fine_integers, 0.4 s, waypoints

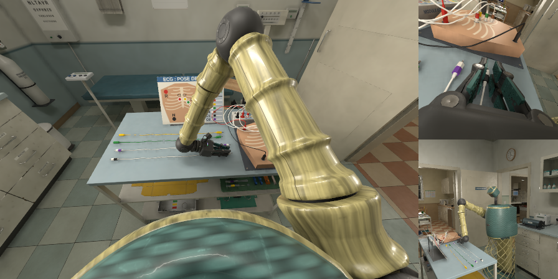R 589 -166 850, -3 -93 -37, -100 3 0, 14. Base. Head -8 47. Camera 129 -11 1454, 68 -9 -73, -14 -99 0
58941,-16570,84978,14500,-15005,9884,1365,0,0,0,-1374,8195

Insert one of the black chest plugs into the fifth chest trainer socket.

58979,-15330,85106,14534,-15026,9840,735,5,13,-1,-1378,8196
